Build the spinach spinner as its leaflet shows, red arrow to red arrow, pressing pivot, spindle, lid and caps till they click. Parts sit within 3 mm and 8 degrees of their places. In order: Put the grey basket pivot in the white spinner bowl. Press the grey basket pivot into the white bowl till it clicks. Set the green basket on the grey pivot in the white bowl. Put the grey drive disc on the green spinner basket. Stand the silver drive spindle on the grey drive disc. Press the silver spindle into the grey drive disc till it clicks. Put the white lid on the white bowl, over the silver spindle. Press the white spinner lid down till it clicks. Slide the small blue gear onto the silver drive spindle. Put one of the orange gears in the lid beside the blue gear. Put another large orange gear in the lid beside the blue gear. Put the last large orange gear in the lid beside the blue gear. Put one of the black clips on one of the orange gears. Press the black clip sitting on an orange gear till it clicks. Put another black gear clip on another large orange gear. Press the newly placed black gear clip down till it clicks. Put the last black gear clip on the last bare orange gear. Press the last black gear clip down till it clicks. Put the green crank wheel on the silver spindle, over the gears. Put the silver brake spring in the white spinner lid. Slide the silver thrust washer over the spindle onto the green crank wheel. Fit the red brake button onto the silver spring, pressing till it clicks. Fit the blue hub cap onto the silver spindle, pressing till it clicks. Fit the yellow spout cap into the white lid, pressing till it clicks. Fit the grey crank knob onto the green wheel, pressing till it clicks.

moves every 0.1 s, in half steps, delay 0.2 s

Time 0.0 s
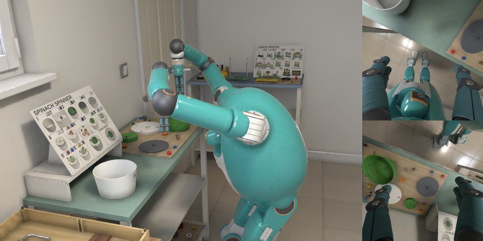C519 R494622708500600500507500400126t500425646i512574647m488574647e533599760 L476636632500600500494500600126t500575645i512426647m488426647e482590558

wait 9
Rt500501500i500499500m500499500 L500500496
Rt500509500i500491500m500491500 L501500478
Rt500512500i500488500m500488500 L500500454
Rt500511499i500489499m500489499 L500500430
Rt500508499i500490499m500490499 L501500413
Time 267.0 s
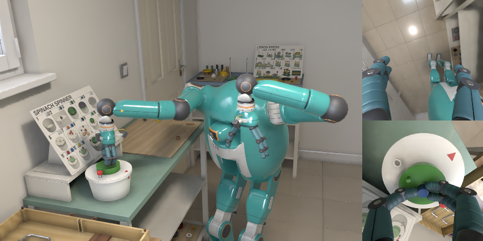C519 R421661591494600497548500412014t500483629i512513630m488515630e493616617 L551636554500600500425500566126t500575645i512426647m488426647e622599545

Rm500501500
hold
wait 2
R501480507t500496500i500506500m500504500
R504462521i500507501m500505500
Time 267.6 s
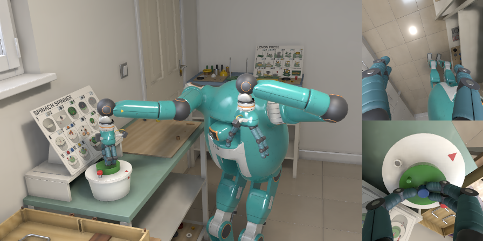C519 R421661591494600497548500412019t500480629i512515629m488517630e493616617 L551636554500600500425500566126t500575645i512426647m488426647e622599545

R508462556e521476498
R515476585
R519488602501500498500i500502500
R520496609i500501500
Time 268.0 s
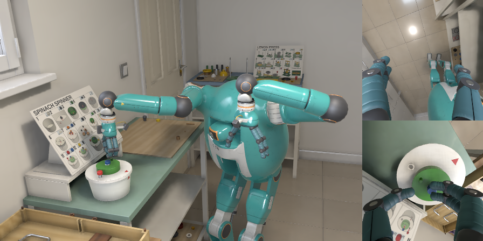C519 R422655599494600497548500412028t500477629i512521630m488522630e496612616 L551636554500600500425500566126t500575645i512426647m488426647e622599545

R519504611503500497500
R519508611
R519508611
R519510611503500499500e493494501
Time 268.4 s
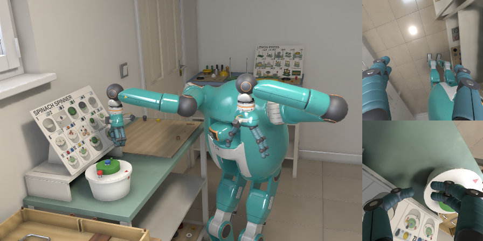C519 R426654622495600496548499412029t500476629i512522630m488522630e501612616 L551636554500600500425500566126t500575645i512426647m488426647e622599545

R519512611e483492504
R519512611505500498500e476492505
R519512611
R520514609
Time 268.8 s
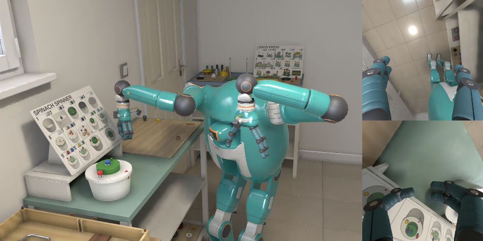C519 R430656647495600496548499412029t500476629i512522630m488522630e499611616 L551636554500600500425500566126t500575645i512426647m488426647e622599545

R520516609
R520518609503500497500
R520518609e429484528
R518516608
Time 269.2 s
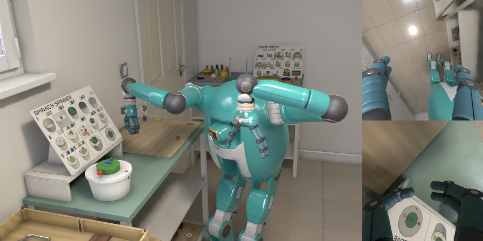C519 R434659667495600497548500412029t500476629i512522630m488522630e490609618 L551636554500600500425500566126t500575645i512426647m488426647e622599545

R520516609503502497500
R520516609
R519516607
R520516609501500498500
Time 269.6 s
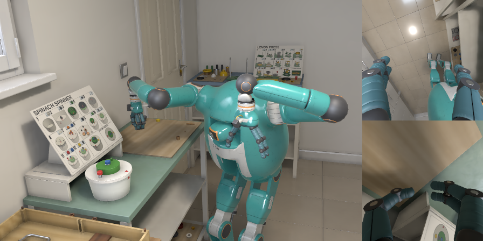C519 R438663694497600498548500412029t500476629i512522630m488522630e472606626 L551636554500600500425500566126t500575645i512426647m488426647e622599545

R520516609
R518516608503500499500e422486593
R519518607503500499500
R521518605
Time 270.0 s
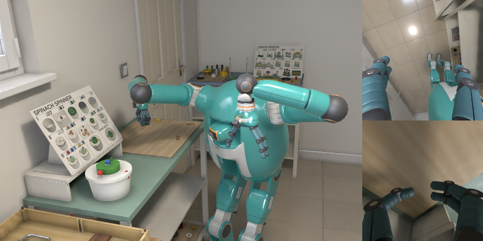C519 R442666715497600498548499412029t500476629i512522630m488522630e452603643 L551636554500600500425500566126t500575645i512426647m488426647e622599545

R521518607503500497500
R518516608
R519516607
R519518607
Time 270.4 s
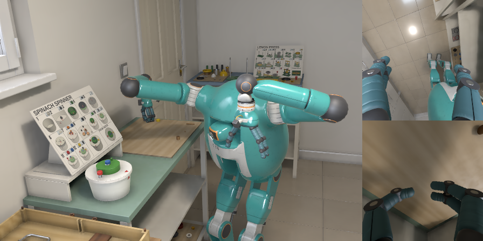C519 R446670742499600499548500412029t500476629i512522630m488522630e438602667 L551636554500600500425500566126t500575645i512426647m488426647e622599545

R519520607501500498500
R521520607
R519520607
R519520607503500499500
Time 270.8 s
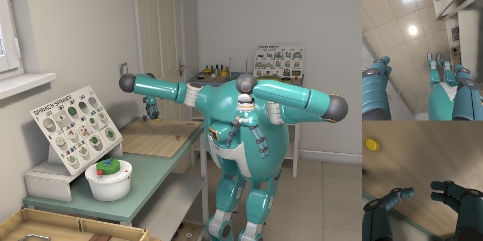C519 R450674763499600499548499412029t500476629i512522630m488522630e432602693 L551636554500600500425500566126t500575645i512426647m488426647e622599545

R519522602
R515524594
R512522577
R510518557
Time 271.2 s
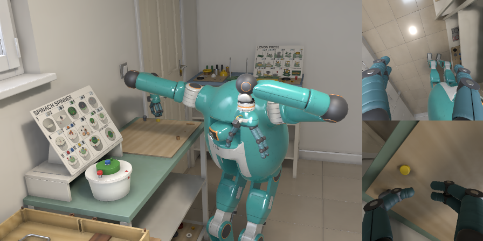C519 R454679789500600499548499412029t500476629i512522630m488522630e435603717 L551636554500600500425500566126t500575645i512426647m488426647e622599545

R504508530
R500502509
hold
hold
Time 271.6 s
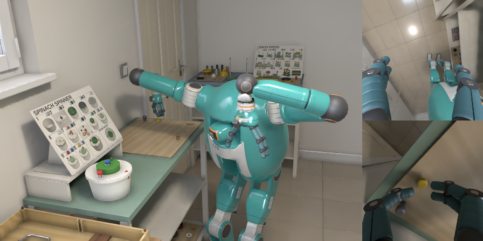C519 R456682799500600499548499412029t500476629i512522630m488522630e440603730 L551636554500600500425500566126t500575645i512426647m488426647e622599545

hold
hold
R500518500
R500538500
R500542500
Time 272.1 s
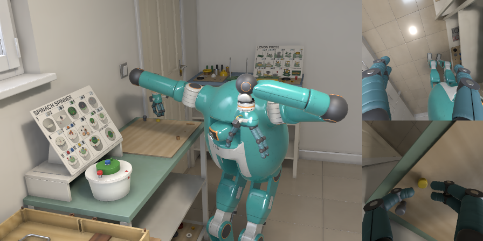C519 R456682799500600500548500412029t500476629i512522630m488522630e440603730 L551636554500600500425500566126t500575645i512426647m488426647e622599545

R500534500
R500520500
hold
hold
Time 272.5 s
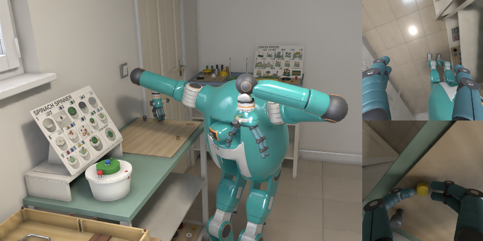C519 R456689799500600500548500412029t500476629i512522630m488522630e441604732 L551636554500600500425500566126t500575645i512426647m488426647e622599545

Rt500505500i500496500m500496500
hold
Rt500505500i500496500m500496500
Rt500503500i500496500m500496500
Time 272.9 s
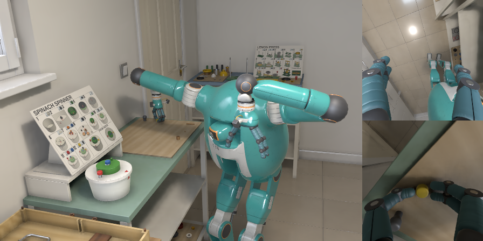C519 R456691799500600500548500412027t500477629i512521630m488522630e441604732 L551636554500600500425500566126t500575645i512426647m488426647e622599545

Rt500502500i500496500m500496500
Rt500498500i500496500m500500501
Ri500496500m500501500
Rt500500499i500501500m500499500
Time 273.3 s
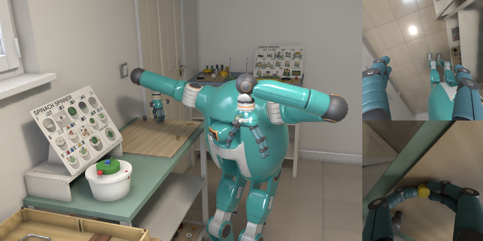C519 R456691799500600500548500412018t500482630i512516630m488517631e441604732 L551636554500600500425500566126t500575645i512426647m488426647e622599545

Rt500503499i500499499m500497499
Rt500504499
hold
Rt500503499i500498499m500497499
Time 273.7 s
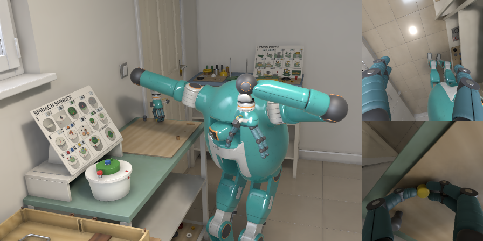C519 R456691799500600500548500412018t500481629i512515630m488517631e441604732 L551636554500600500425500566126t500575645i512426647m488426647e622599545

hold
Rt500503498i500497499m500496498
Rt500504498i500496499
R499498497m500495498
R498486490t500504499
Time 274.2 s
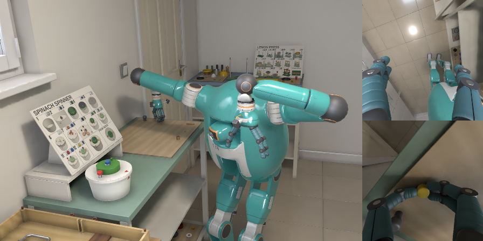C519 R456691799500600500548500412017t500482629i512515630m488517631e441604732 L551636554500600500425500566126t500575645i512426647m488426647e622599545

R496474479500496500500
R494468454501492498500
R488468427501490498500
R486470407500488500500
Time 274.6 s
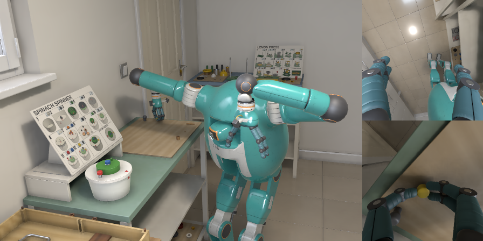C519 R455689797500600500548500412016t500482629i512514630m488516631e440603729 L551636554500600500425500566126t500575645i512426647m488426647e622599545

R486474398500486500500
R485478395498484499500t500505498i500496498m500494498
R485480395498484499500t500506497i500495497m500494497
R485480395498486499500m500493497
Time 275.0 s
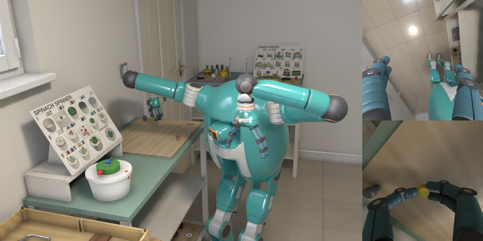C519 R453681777500600501557501418016t500482629i512514630m488516631e434602709 L551636554500600500425501566126t500575645i512426647m488426647e622599545

R485482395498486499500e510498388
R486484393498486499500t500506498e519498386
R484484392498486499500
R484484392498486499500
